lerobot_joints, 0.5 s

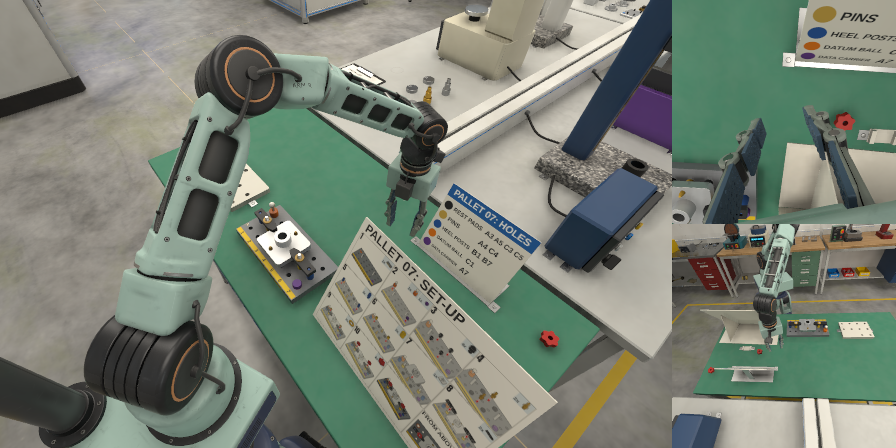R joints -12 51 -44 86 39 59 -36, 570 -151 992, -1 0 -100, -9 -100 0, 52. Torso joints 448. Base. Camera 11 -274 1655, 56 31 -77, 47 -88 -2
{"j1.pos": -12.1, "j2.pos": 50.9, "j3.pos": -43.6, "j4.pos": 86.1, "j5.pos": 38.6, "j6.pos": 59.3, "j7.pos": -36.4, "grip.pos": 38, "t1.pos": 448.0, "forward.pos": 0.0, "left.pos": 0.0, "turn_left.pos": 0.0}

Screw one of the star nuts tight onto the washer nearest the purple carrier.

{"j1.pos": 4.0, "j2.pos": 47.5, "j3.pos": -32.0, "j4.pos": 95.3, "j5.pos": 32.8, "j6.pos": 46.7, "j7.pos": -90.1, "grip.pos": 38, "t1.pos": 446.9, "forward.pos": 0.1, "left.pos": 0.2, "turn_left.pos": 0.0}
